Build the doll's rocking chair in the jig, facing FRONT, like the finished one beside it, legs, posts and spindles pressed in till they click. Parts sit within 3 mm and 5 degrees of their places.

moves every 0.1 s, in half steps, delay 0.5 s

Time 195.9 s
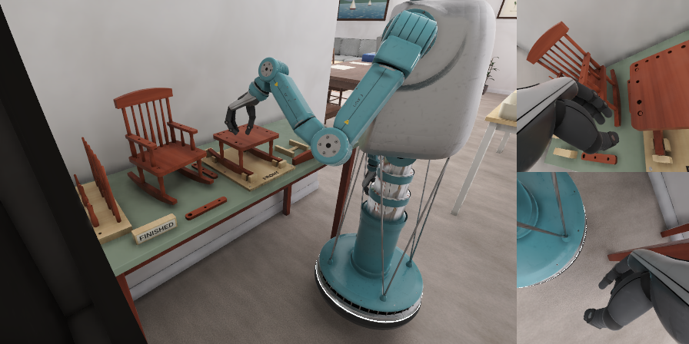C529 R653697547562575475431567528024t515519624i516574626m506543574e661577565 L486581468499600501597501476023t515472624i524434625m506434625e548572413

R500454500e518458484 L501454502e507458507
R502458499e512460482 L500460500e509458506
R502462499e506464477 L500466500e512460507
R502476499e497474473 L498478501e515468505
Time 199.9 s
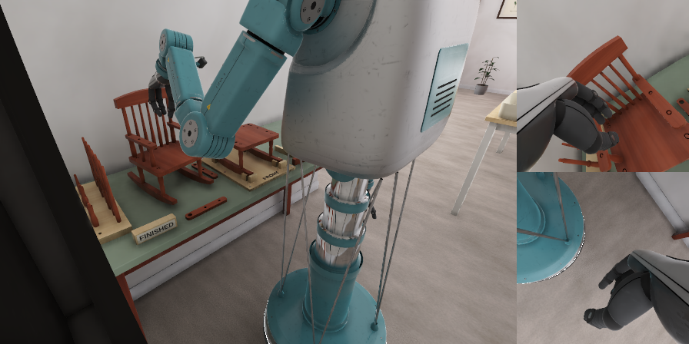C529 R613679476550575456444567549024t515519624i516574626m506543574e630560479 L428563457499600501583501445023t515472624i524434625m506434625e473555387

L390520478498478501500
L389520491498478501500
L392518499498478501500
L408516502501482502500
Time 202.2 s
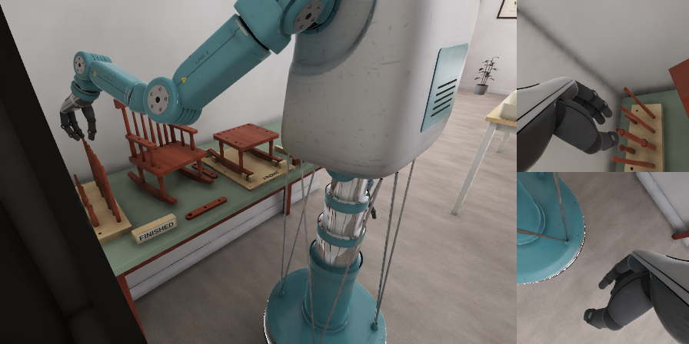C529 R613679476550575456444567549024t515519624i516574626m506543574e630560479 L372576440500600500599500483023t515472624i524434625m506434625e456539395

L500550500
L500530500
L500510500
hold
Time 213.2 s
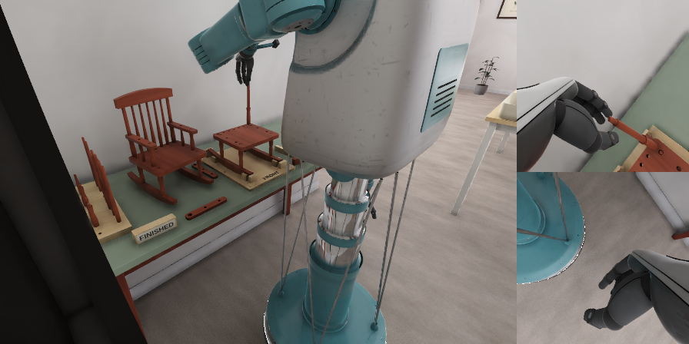C529 R613679476550575456444567549024t515519624i516574626m506543574e630560479 L486553532499600504548504412023t515472625i524434625m506434625e470516441

hold
hold
L504512500
L506520501e499502498
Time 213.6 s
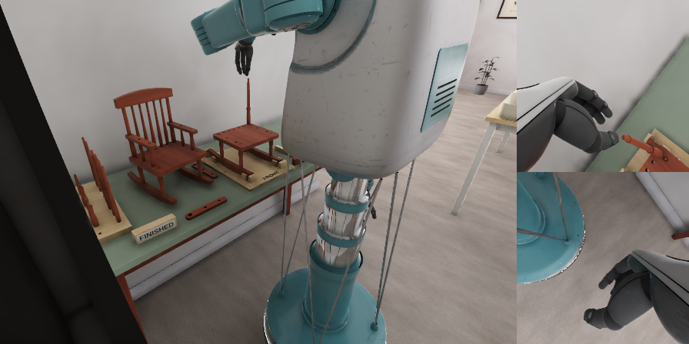C529 R613679476550575456444567549024t515519624i516574626m506543574e630560479 L487545536500600500548500412023t515472625i524434625m506434625e473506446

L504520502e499498498
L501514502e496494498
L500510500e496492498
L500510500e496492498
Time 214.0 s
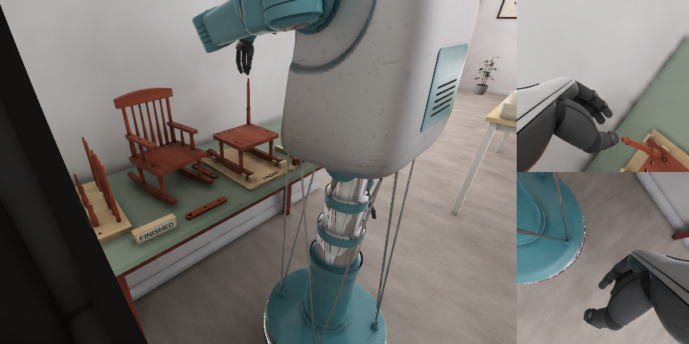C529 R613679476550575456444567549024t515519624i516574626m506543574e630560479 L487545536500600500548500412023t515472625i524434625m506434625e473506447

L498514501500500500500t501501500e496494498
L496516500e496496498
L494520502e498500497
L496522500500500500500t501503501e497500499
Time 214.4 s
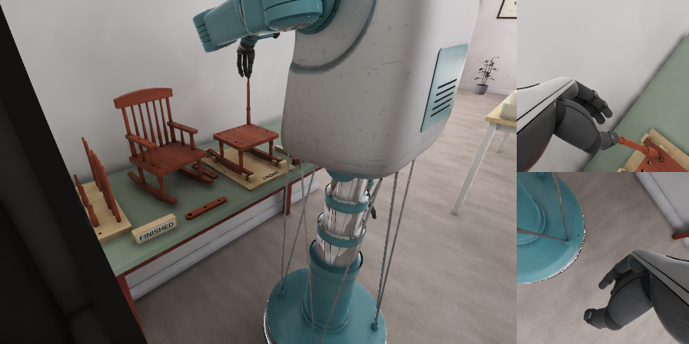C529 R613679476550575456444567549024t515519624i516574626m506543574e630560479 L488548537500600500548500412023t515472624i524434625m506434625e473506447

L497524499t500505501e497500499
L497522499e497498499
Lt500506502
hold
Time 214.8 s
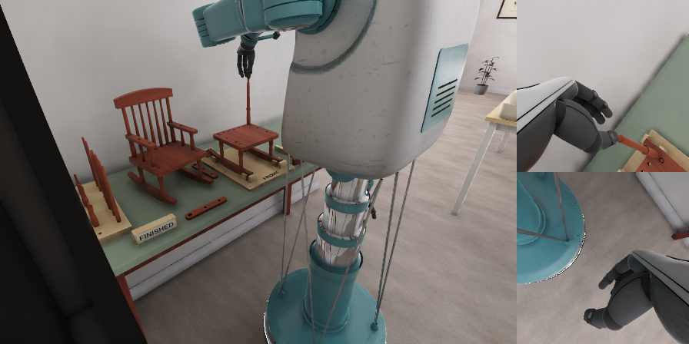C529 R613679476550575456444567549024t515519624i516574626m506543574e630560479 L488549537500600500547500412021t515470624i524434625m506434625e472503447

Lt501507502
Lt501507502
Lt501508502
L499516498
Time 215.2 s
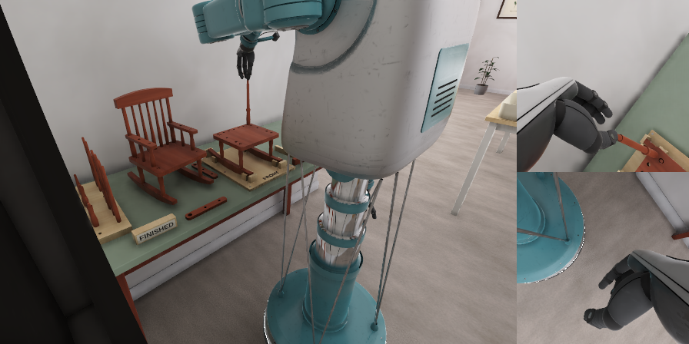C529 R613679476550575456444567550024t515519624i516574626m506543574e630560479 L488550537500600500547501412020t515469623i524434625m506434625e472502447

L499510498
L499502498t501507501
L498494501
L498484501t500503501
L500472500t500499500
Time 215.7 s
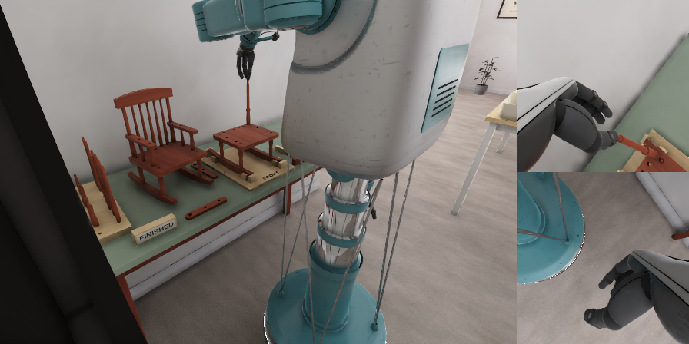C529 R613679475550575456444566550024t515519624i516574626m506543574e630560479 L488550537500600500547500412022t515471624i524434625m506434625e472501447

L500474500t500495499
L500486500
Lt499496499
hold
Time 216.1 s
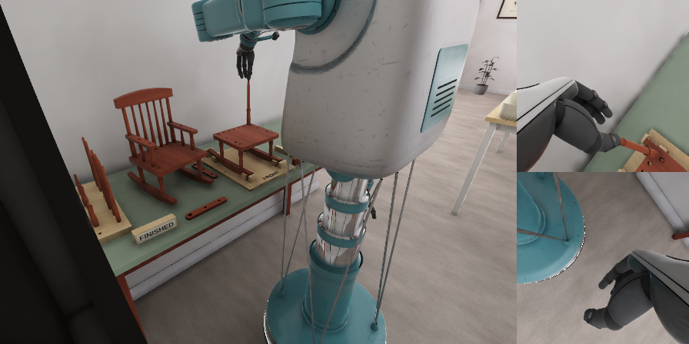C529 R613679476550575456444567549024t515519624i516574626m506543574e630560479 L488549537500600500547500412028t516477625i524434625m506434625e472501447

hold
L483502473500492500500t500498500i500501500m500501500
L462504446500484500500t501494499i499503500m500503499
L447506422500480500500t500498500i500501500m500501500e434506443
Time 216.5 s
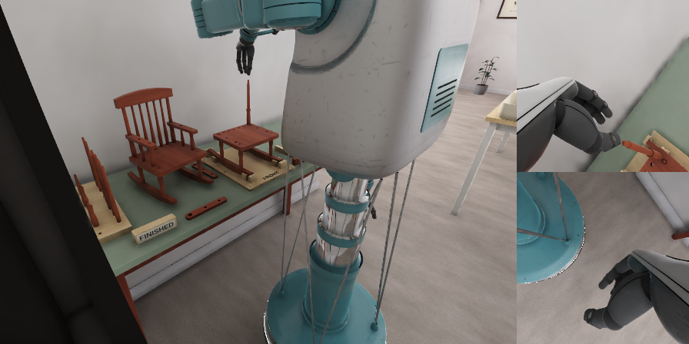C529 R613679476550575456444567549024t515519624i516574626m506543574e630560479 L488545537500600500547500412025t516474625i524434625m506434625e472499447

L441510412500478500500t500494499i500503499m500503499e432504435
L439516409499480498500t500502500i500499500m500500501e434508428
L439520409499482498500i500499500e441512424
L439524409497486499500e448512419
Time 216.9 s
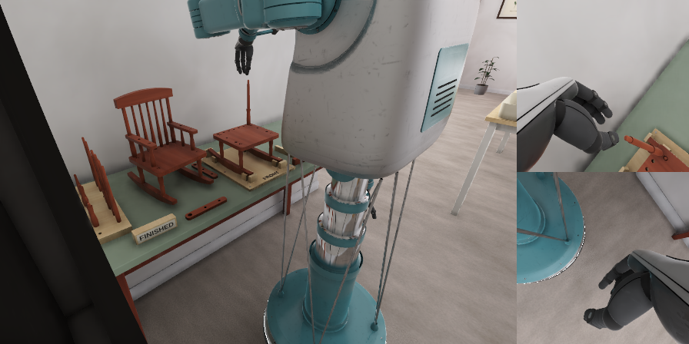C529 R613679476550575456444567549024t515519624i516574626m506543574e630560479 L485545533499600500551501414022t515472624i524435625m506434625e470499446

L439528409498490501500e452514414
L438532412497492499500m500500499e457514411
L436532413497492499500e465512409
L433530415500490500500e471508407
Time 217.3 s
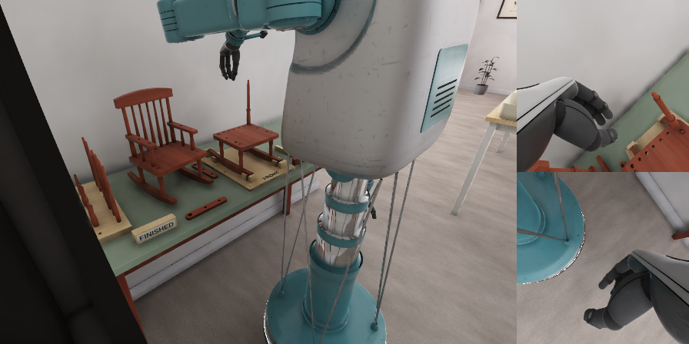C529 R613679476550575456444567549024t515519624i516574626m506543574e630560479 L473547515500600501563501422017t515468624i524437625m506436625e456501432

L431528416500490500500
L430526417497488499500
L426522419499486498500
L423522421500482500500
